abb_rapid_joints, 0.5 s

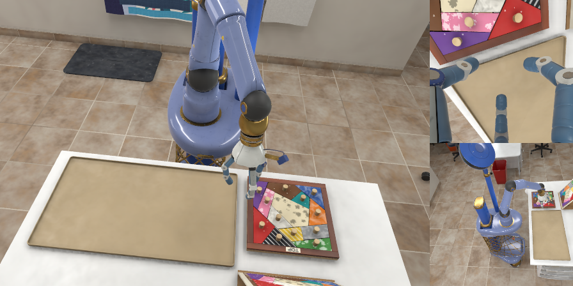R joints -11 11 15 114 -8 45 76, 459 164 1031, 20 3 -98, 68 -72 11, 69, tips 0 -43 146, 37 21 146, -37 21 146. Torso joints 546. Base. Camera 1047 68 1788, -70 0 -72, -8 99 7
MoveAbsJ [-10.9,10.5,14.6,114.3,-8.2,44.7,76.2], vmax, fine, tool0;
g_MoveTo 69.2;
Set_thumb [0.0,-42.6,146.3];
Set_index [36.8,20.9,146.1];
Set_middle [-37.1,21.5,146.2];
Set_torso [545.8];
Set_base [0.0,0.0,0.0];

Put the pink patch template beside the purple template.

MoveAbsJ [-1.8,-1.0,8.2,126.5,-4.3,28.5,59.6], vmax, fine, tool0;
g_MoveTo 69.8;
Set_thumb [0.0,-42.8,146.3];
Set_index [37.1,21.2,146.1];
Set_middle [-37.5,21.8,146.2];
Set_base [0.2,0.2,0.0];
